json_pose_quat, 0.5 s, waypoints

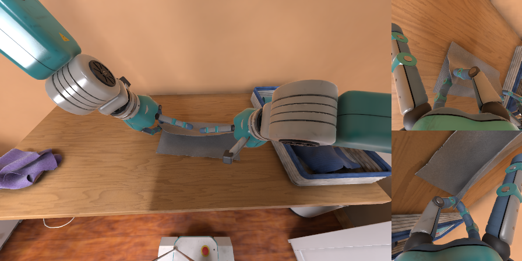R 414 -114 58, 59 9 -80, 81 1 59, 0, tips 0 -6 122, 98 0 106, 0 5 121, -98 0 106. L 448 103 59, 48 -30 -83, 80 -24 55, 0, tips 0 1 119, 98 0 107, 0 -10 123, -99 0 106. Base. Head 0 48. Camera 154 0 349, 67 0 -74, 0 -100 0
{"right": {"position": [0.414, -0.114, 0.058], "rotation": [0.192, 0.660, 0.683, 0.249], "gripper": 0.000, "thumb": [0.000, -0.006, 0.122], "index": [0.098, 0.000, 0.106], "middle": [0.000, 0.005, 0.121], "ring": [-0.098, 0.000, 0.106]}, "left": {"position": [0.448, 0.103, 0.059], "rotation": [0.273, 0.779, 0.553, 0.111], "gripper": 0.000, "thumb": [0.000, 0.001, 0.119], "index": [0.098, 0.000, 0.107], "middle": [0.000, -0.010, 0.123], "ring": [-0.099, 0.000, 0.106]}, "base": [0.000, 0.000, 0.000], "head": [0.001, 0.839]}

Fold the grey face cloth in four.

{"right": {"position": [0.387, -0.114, 0.031], "rotation": [0.244, 0.676, 0.650, 0.248], "thumb": [0.000, 0.002, 0.117], "index": [0.099, 0.000, 0.106], "middle": [0.000, -0.002, 0.116]}, "left": {"position": [0.423, 0.104, 0.034], "rotation": [0.276, 0.794, 0.517, 0.165], "thumb": [0.000, -0.002, 0.117], "index": [0.099, 0.000, 0.106], "middle": [0.000, 0.002, 0.116]}, "head": [0.002, 0.838]}
